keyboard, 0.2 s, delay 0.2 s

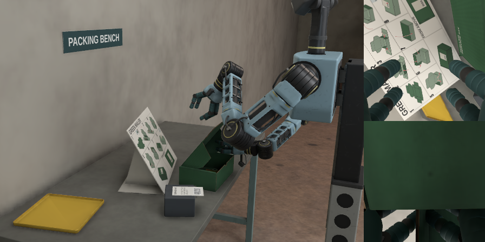R 179 589 1784, -88 8 47, -48 -6 -88, 0, tips 19 -10 130, 19 3 130, -19 7 130, -19 -6 130. L 81 399 1655, -55 80 23, 59 57 -57, 52, tips 19 34 131, 19 -34 131, -19 -34 131, -19 34 131. Base. Camera 1493, 0 26 97, 100 -2 0

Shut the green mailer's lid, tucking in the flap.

L> d27 f11 w15 i2 q3 l2
